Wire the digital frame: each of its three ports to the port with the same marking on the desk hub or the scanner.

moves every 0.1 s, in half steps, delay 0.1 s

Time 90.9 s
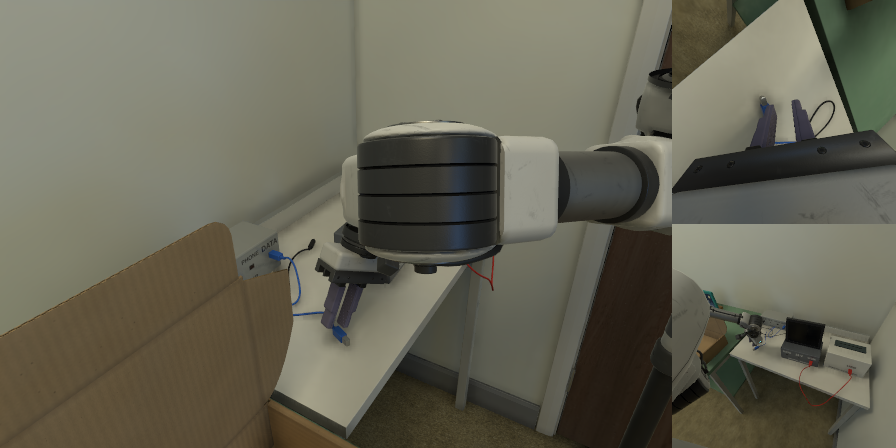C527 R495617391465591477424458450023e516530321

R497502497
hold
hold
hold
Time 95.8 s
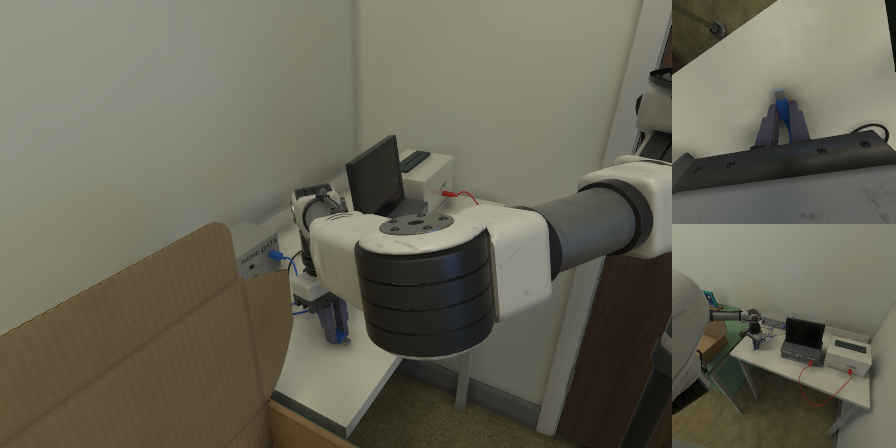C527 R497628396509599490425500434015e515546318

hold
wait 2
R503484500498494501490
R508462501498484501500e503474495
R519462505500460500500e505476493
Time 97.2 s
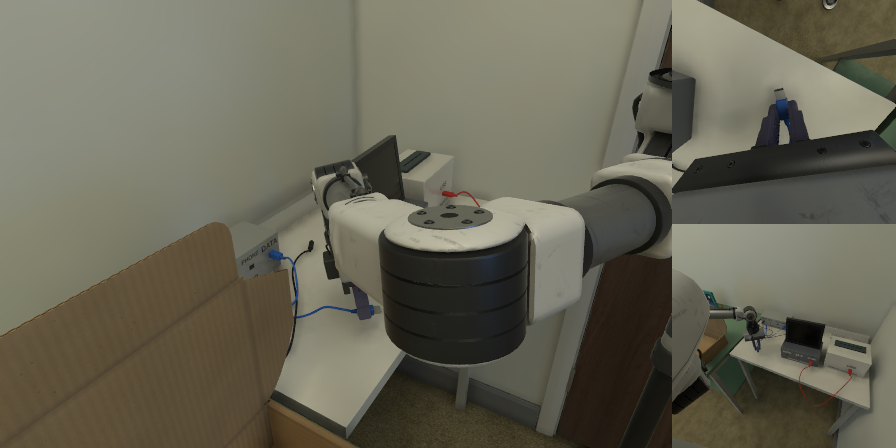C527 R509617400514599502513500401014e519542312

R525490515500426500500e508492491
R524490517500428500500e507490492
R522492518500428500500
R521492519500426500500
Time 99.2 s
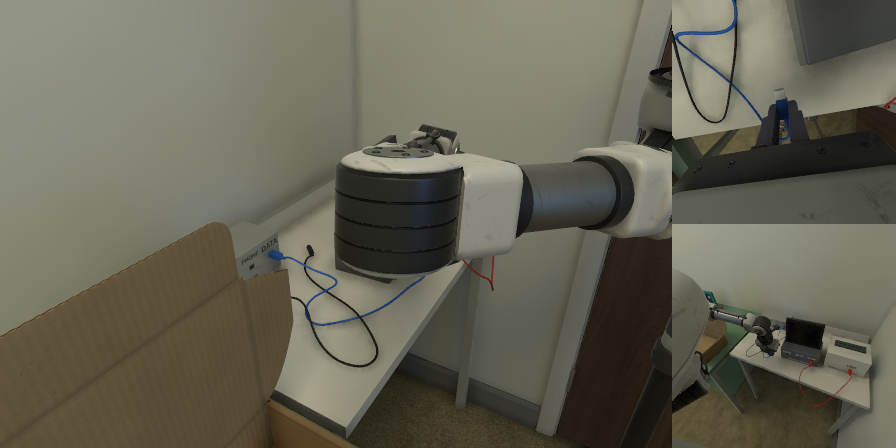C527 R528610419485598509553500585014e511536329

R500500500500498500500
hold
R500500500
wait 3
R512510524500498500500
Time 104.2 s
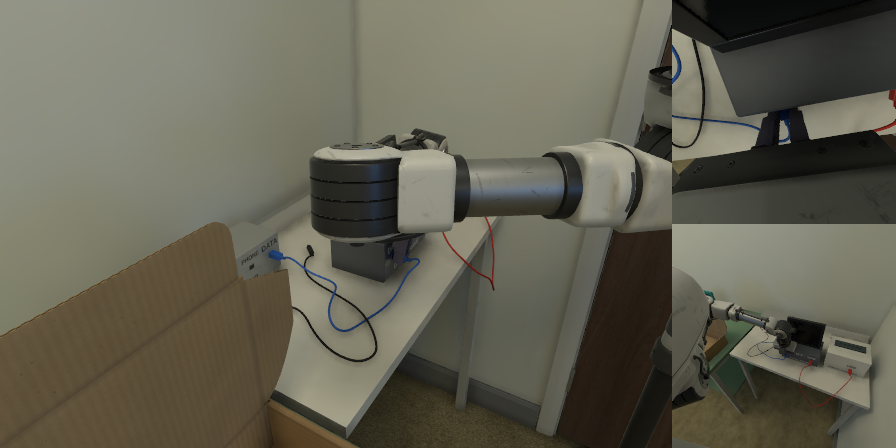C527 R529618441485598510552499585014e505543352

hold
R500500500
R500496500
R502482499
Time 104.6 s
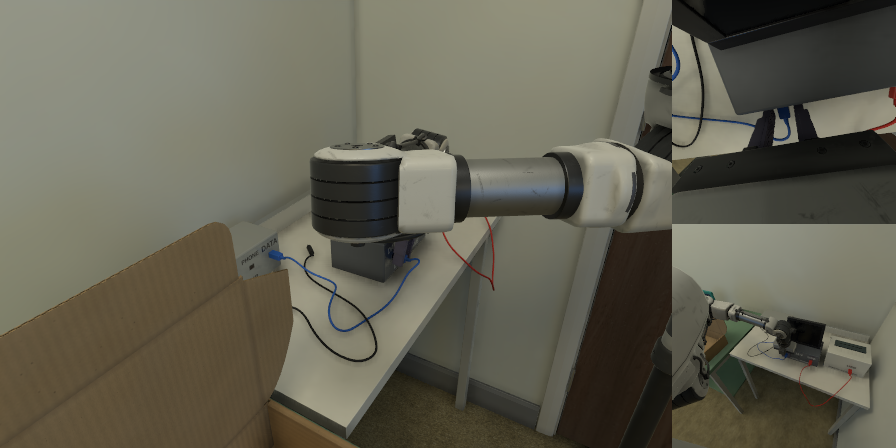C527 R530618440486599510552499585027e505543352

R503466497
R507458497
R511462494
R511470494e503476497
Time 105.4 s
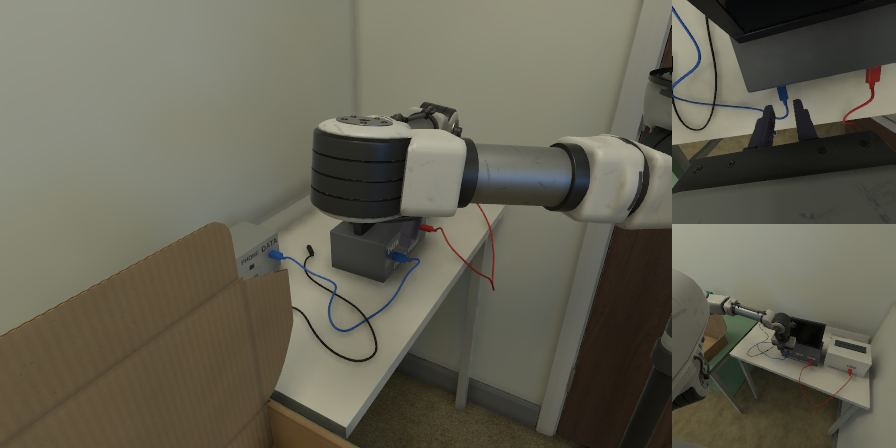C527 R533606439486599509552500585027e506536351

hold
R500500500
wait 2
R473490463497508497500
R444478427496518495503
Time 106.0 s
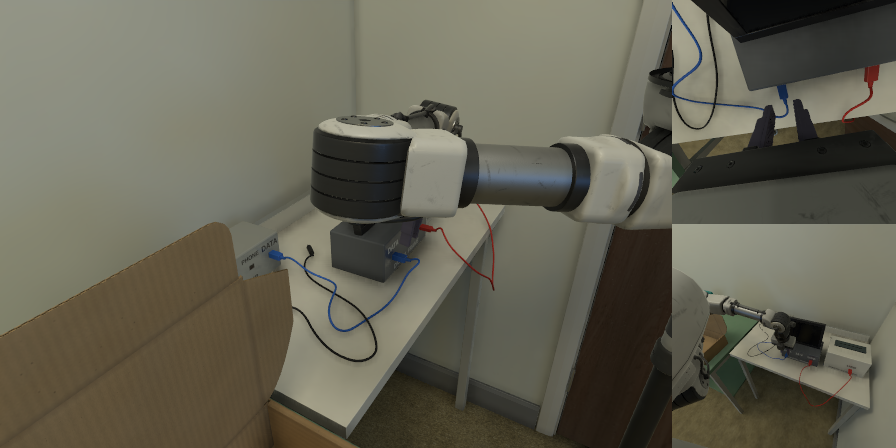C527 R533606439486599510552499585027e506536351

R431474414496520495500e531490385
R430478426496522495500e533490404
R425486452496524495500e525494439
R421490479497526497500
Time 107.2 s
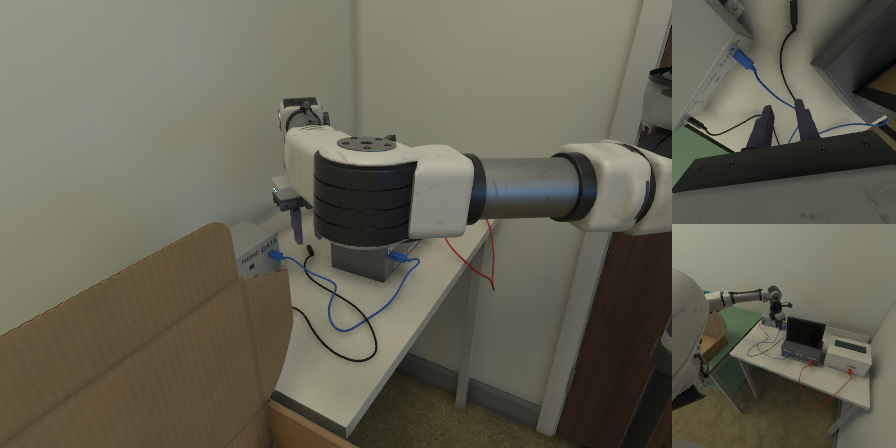C527 R483602439498600506592499539030e506540348

R493538593496514501500e496522603
R505540591496512501500e502524601
R510536579497510500500e507522585
R508530563498508501500e508518568
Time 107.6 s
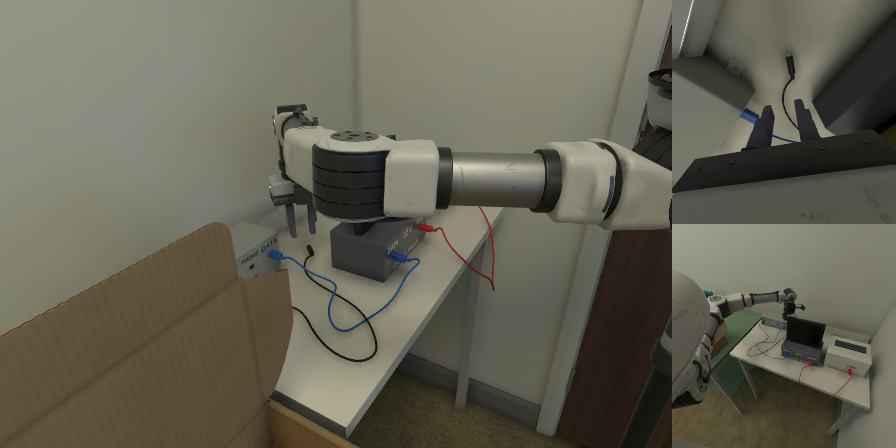C527 R481610458500600503596500528030e505545370

R507522546498506501500e509512552
R505514535498504501500
R503510523
R503508513500502500500
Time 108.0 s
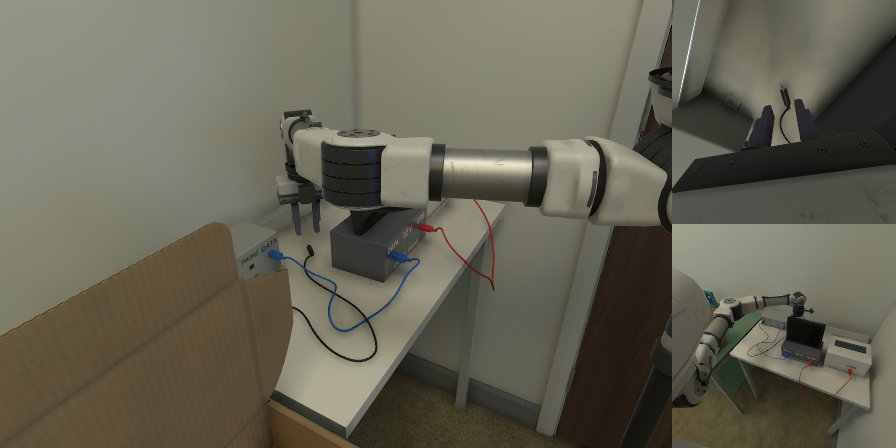C527 R482615469500600501597500523030e507548382

R501504507
hold
hold
hold
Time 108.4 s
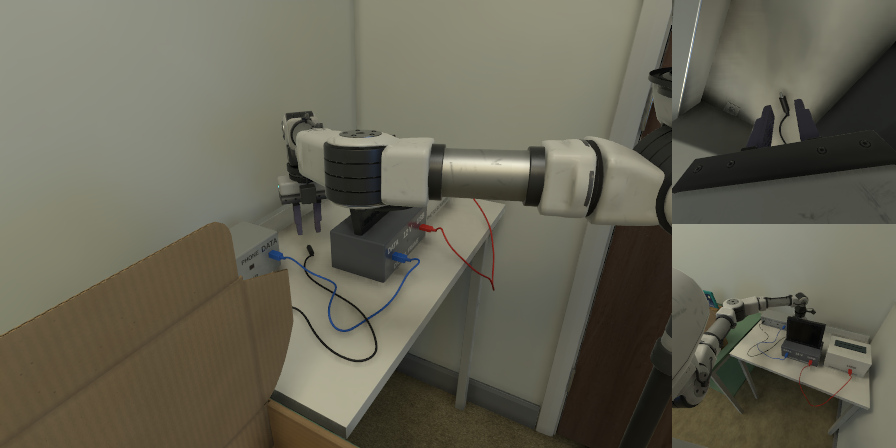C527 R482616471500600501598500522030e508549384

hold
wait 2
R501522486500496500495
R503542475501490502494
R502546480
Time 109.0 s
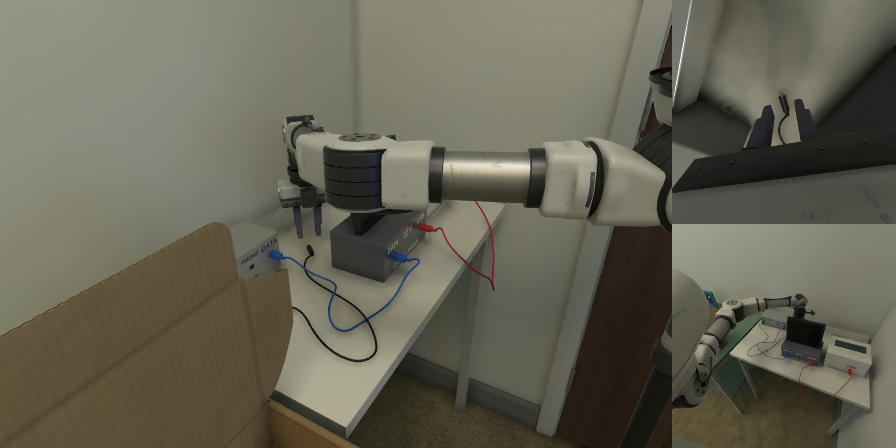C527 R483620469500600501597500524030e508550383

R502536490500496500500
R502524496
R499514498e500502503
R499508498e500498503
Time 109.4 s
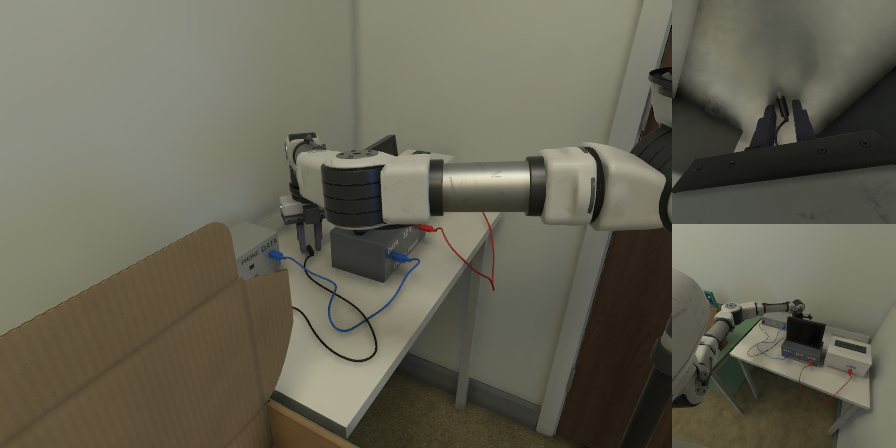C527 R483626467499600501596500527024e507554380

R500504500
hold
hold
R500500500500500500476
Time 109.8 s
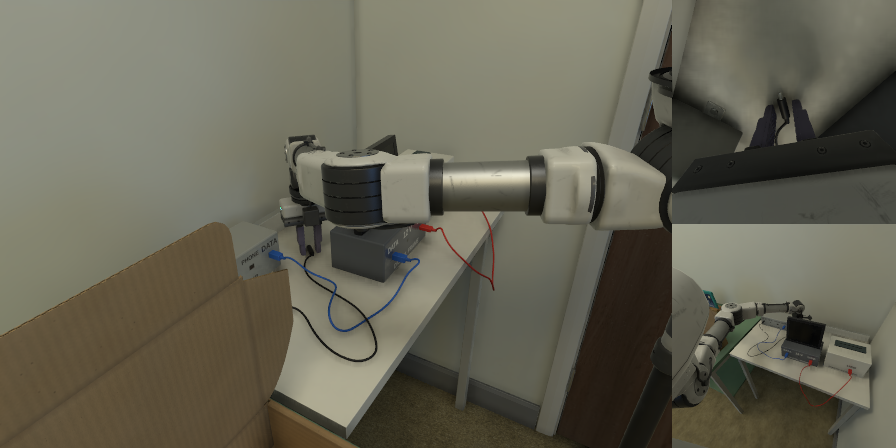C527 R483627467499600501596500527024e507554380

hold
hold
hold
hold
hold
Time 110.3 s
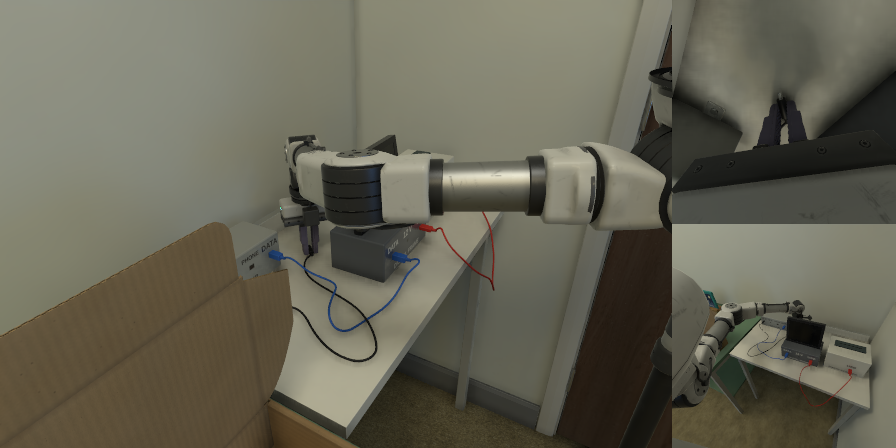C527 R483627467499600501596500527010e507554380

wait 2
R500468500
R500438497
R496426483e494458479
R495432463500498500500
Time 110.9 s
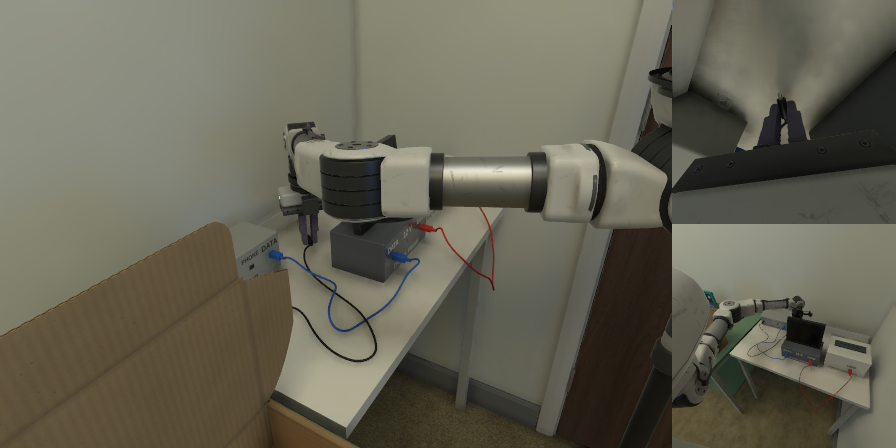C527 R483619466499600502596500527010e507551379

R491434435502494499500
R488436412500494497500
R494442404499494498500e498464412
R507448407499494498500e505460408
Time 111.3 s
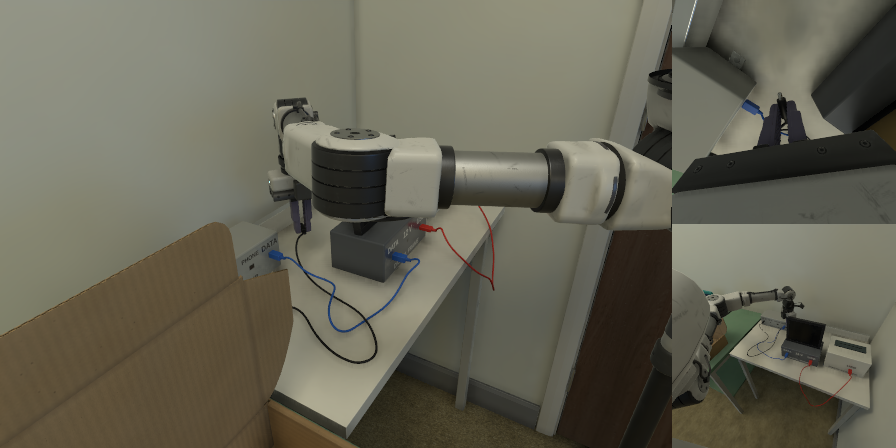C527 R480604451499600502595500531010e505543365

R529460412499494498500
R549472417499492498500
R568480422500492500500
R585488426500494500500e525480416
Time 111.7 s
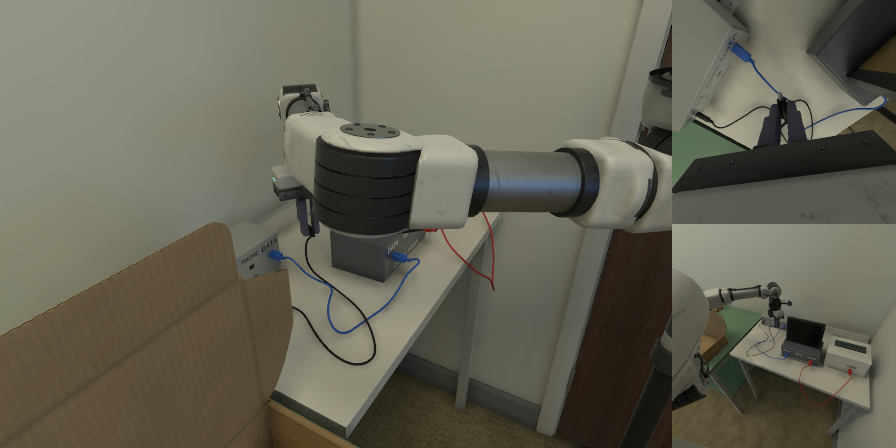C527 R488596432499600502593500536010e507536345

R593494427499494498500
R594494429499492498500
R591494434499492498500e531490431
R588498444499492498500e529488443
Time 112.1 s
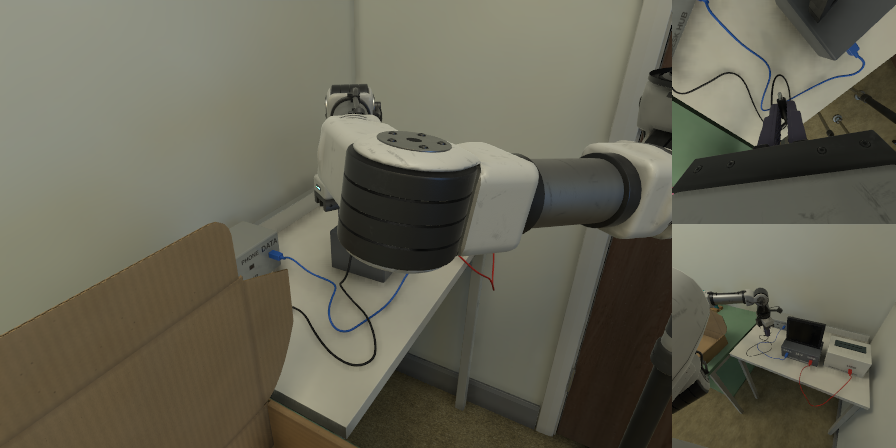C527 R507594416498600502591501541010e512533326

R583506472500486497500e516494472
R572516503500478497500e498494504
R558526540499466498500e475500549
R547532568498456501500e461504583
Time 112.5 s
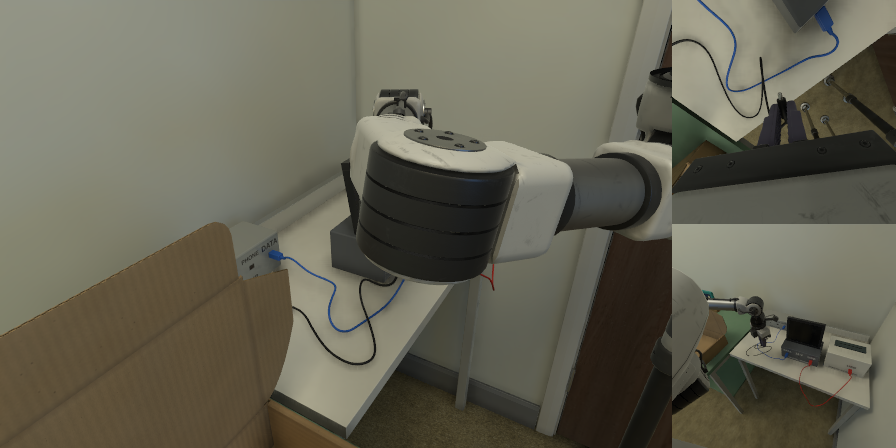C527 R524597412499600501585500553010e516531320

R540536578500456500500e461508595
R532532577501462502500e469510595
R524526565501470502500e478508577
R519522552500476500500
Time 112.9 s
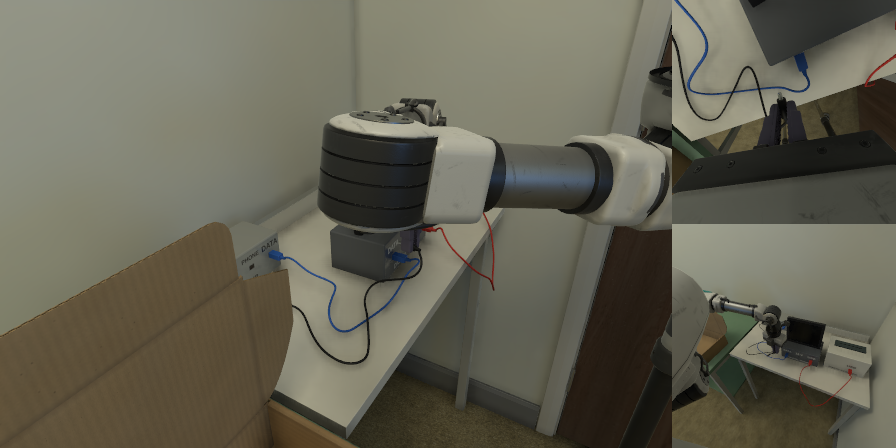C527 R532604428498600501565501576010e508532339

R513516538500482500500
R509512527501486502500
R507506518503492500500
R506504511502496499500
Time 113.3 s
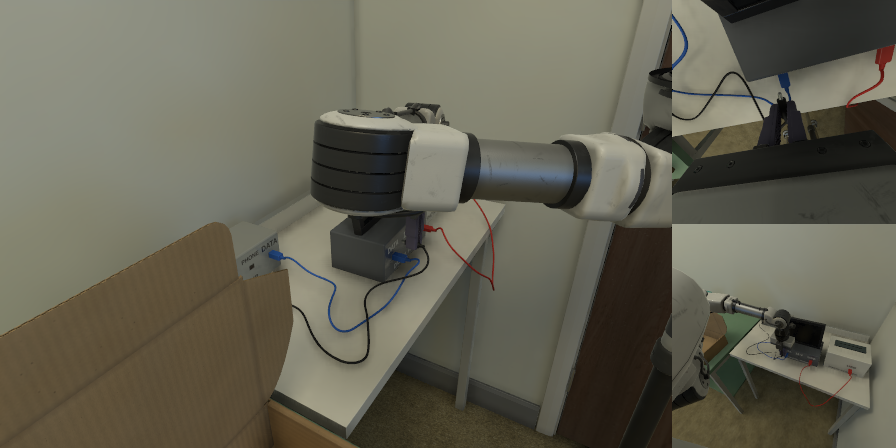C527 R535607436498600501555500584010e506534351

hold
R501500502500498500500
hold
R500500500
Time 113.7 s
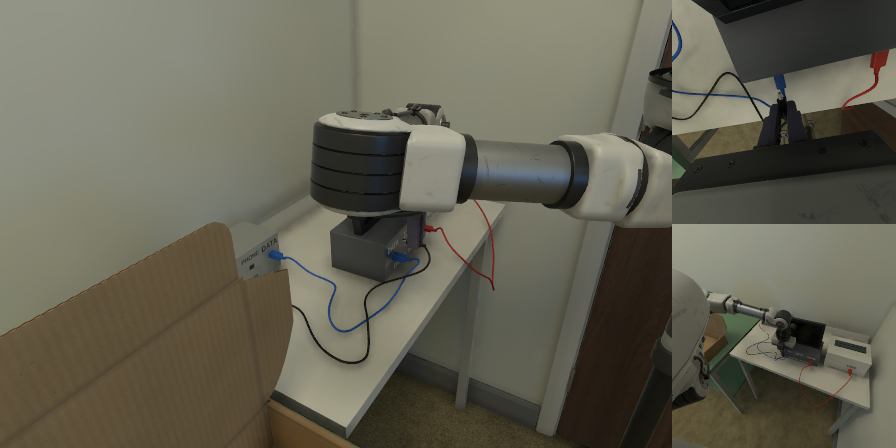C527 R536607437499600501553500585010e506535352

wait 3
R511514520
R523528538
R526534545
R525532544499500498500e499514562
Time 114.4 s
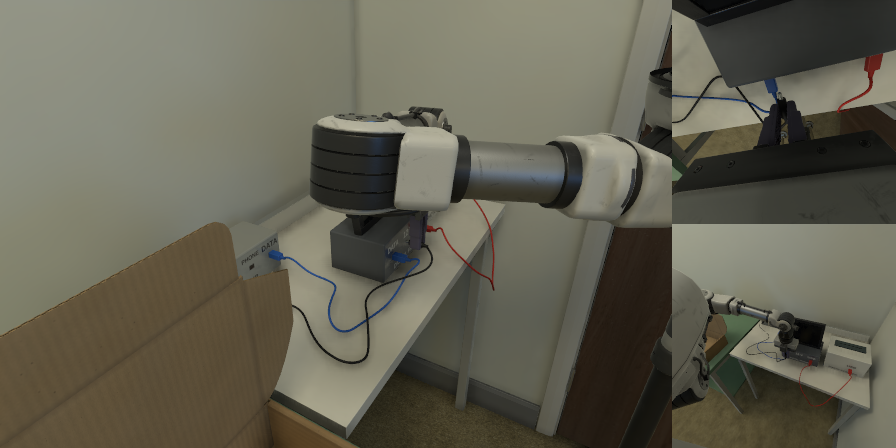C527 R538611441499600501553500585010e505537357

R523528541
R517524537
R504516527
R490506516
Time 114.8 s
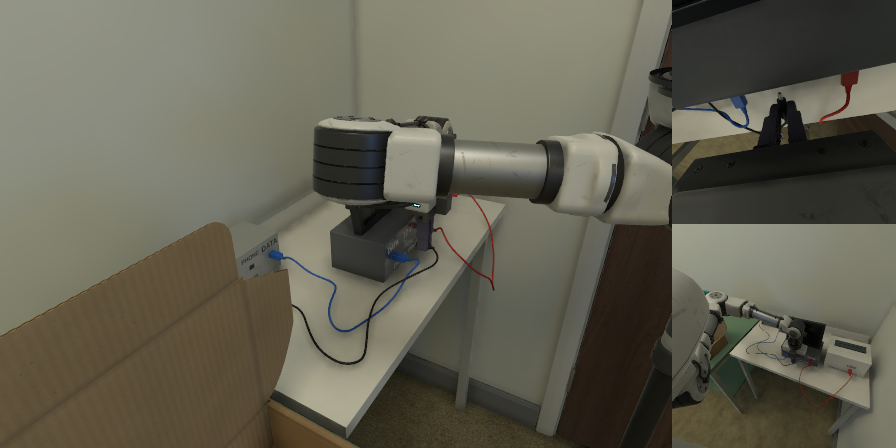C527 R543617450500600500553500585010e505541369

R486500509
R489500506
hold
R498500501
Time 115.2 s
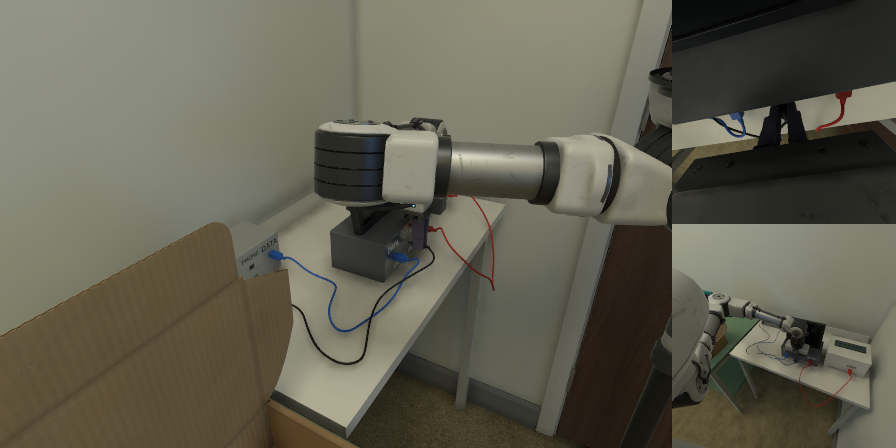C527 R541618452500600500553500585010e505542371

hold
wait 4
R502500506
R505500509
hold
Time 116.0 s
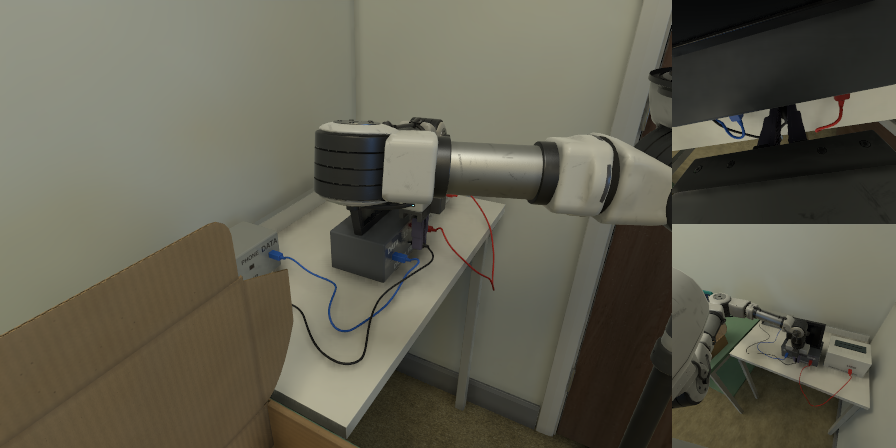C527 R541618453500600500553500585010e506542371

R497500505
R475500517
R457500527
R469502520e502494509
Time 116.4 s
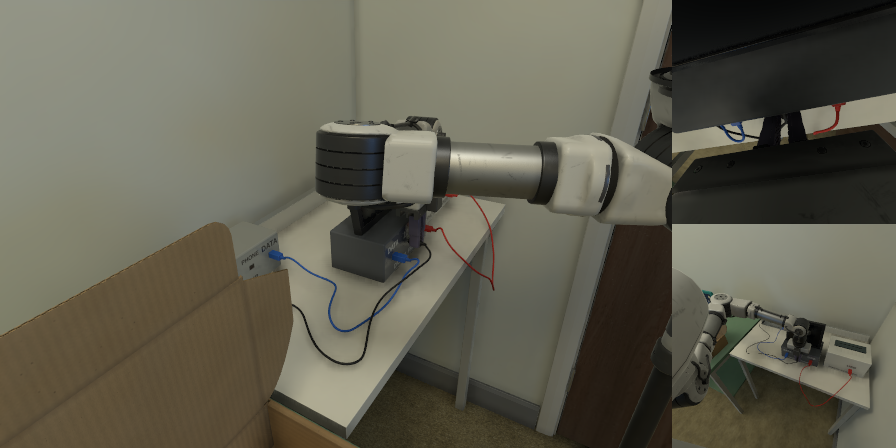C527 R539618455501600499553500585010e506542373

R489502506e501488502
R500500497e500496497
R500500497
hold
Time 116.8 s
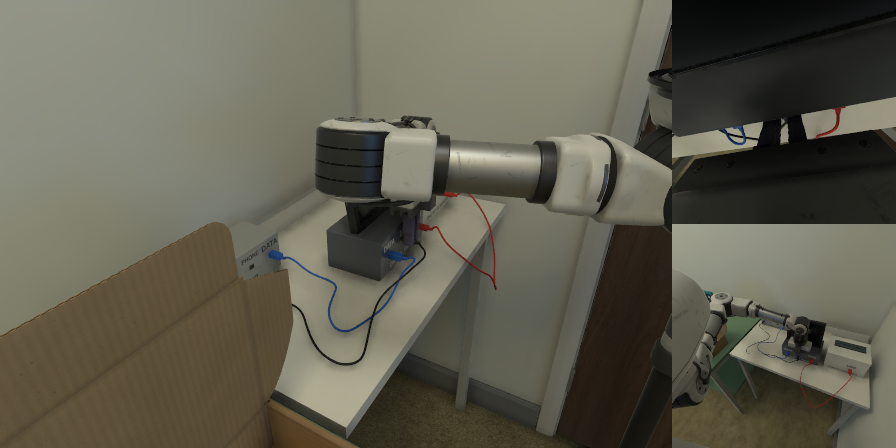C527 R537618457500600500553500584010e506542373

hold
hold
hold
R496500501
R491500505
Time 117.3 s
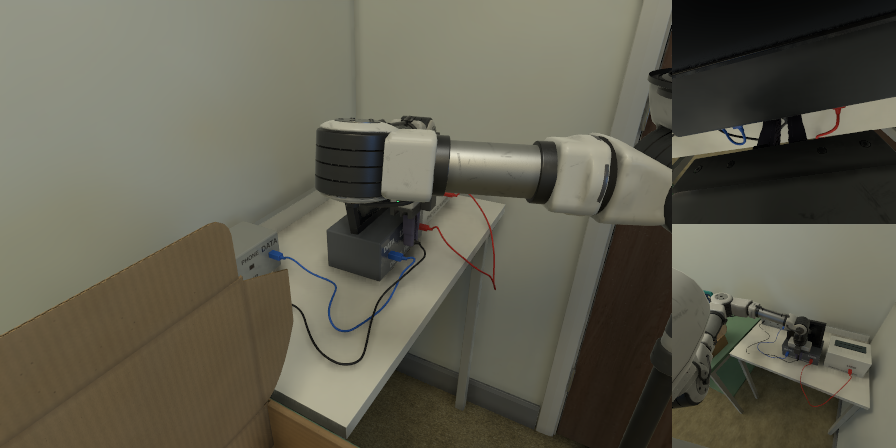C527 R537618457500600501554500584010e506542373

hold
hold
R497500503
R500500500
R502500499
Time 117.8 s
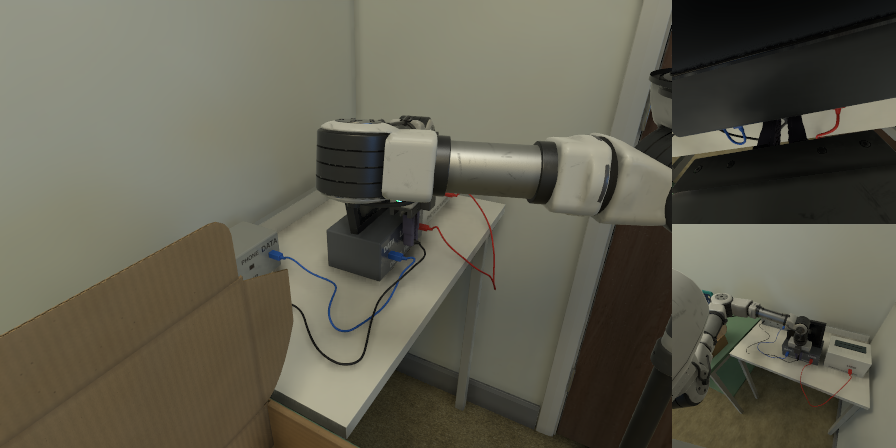C527 R537618457500600500553500584010e506542374

hold
R503500497
hold
hold
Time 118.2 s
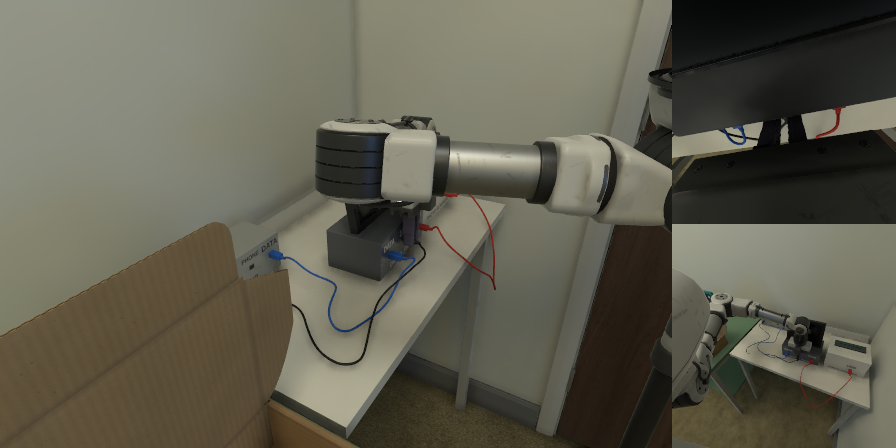C527 R537618457499600501553500585010e506542373

R502500499500500500513
hold
hold
hold
R502500499
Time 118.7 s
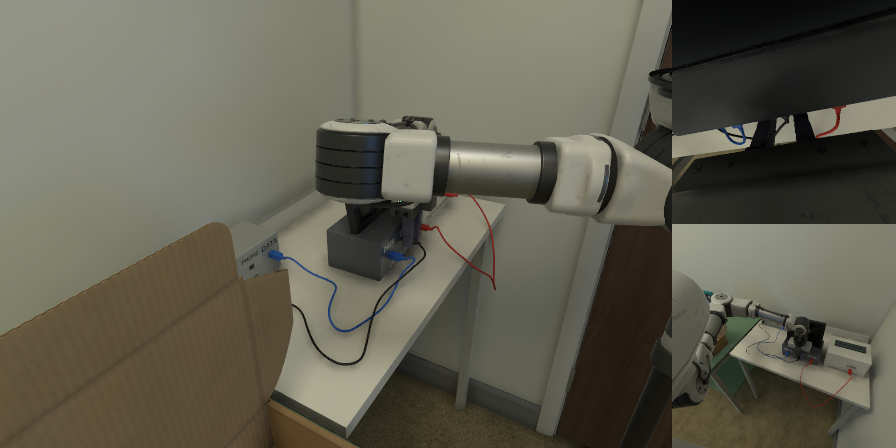C527 R538618457499600501553500585023e506542373

hold
R500488500
R502466499
R509446495498500501512
R520432489e503456495
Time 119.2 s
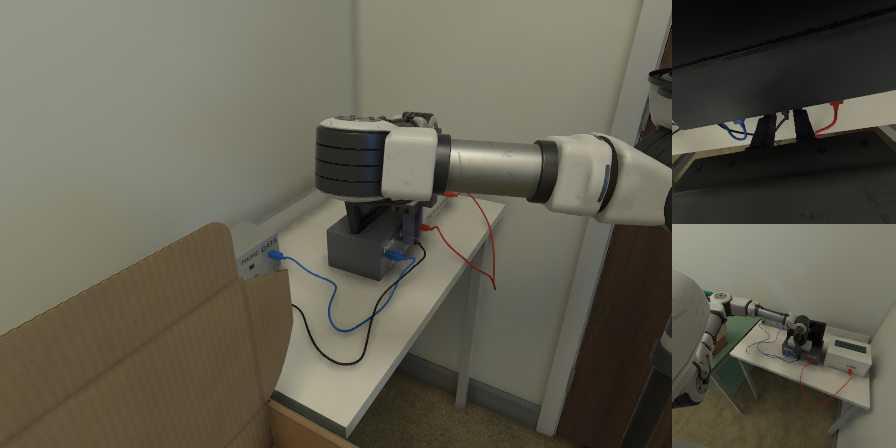C527 R538614456499600501553500585023e506541373

R526424484500500500524
R529422482
R526430484499500498510
R523440487
